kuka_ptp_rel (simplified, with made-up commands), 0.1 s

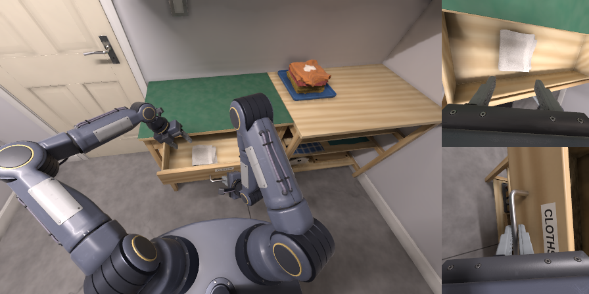R joints -23 70 -19 138 -11 -66 -75, 379 -67 703, 61 36 -70, 75 1 66, 10. L joints 37 58 63 92 -51 62 39, 512 111 851, 1 -44 -90, 2 -90 44, 67. Torso joints 447. Base. Head -7 54. Camera 45 -8 1451, 58 -7 -81, -12 -99 0

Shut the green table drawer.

R: PTP_REL {A1 0.24, A2 -0.77, A3 -0.30, A4 -1.29, A5 -0.78, A6 1.91, A7 0.37}
R: GRIP(0.0)
L: PTP_REL {A1 0.10, A2 -1.08, A3 0.75, A4 -0.09, A5 0.59, A6 1.37, A7 0.24}
L: GRIP(75.3)
